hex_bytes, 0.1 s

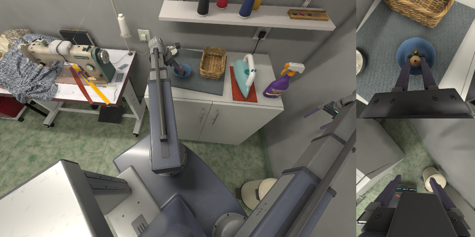R 748 680 339, 0 100 0, 64 0 -77, 80. L 10 642 701, 50 84 21, 38 0 -93, 25. Camera 710, 0 88 47, 100 0 0

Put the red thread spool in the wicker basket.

8008008008008008000008A381A7D08038E7800FFF
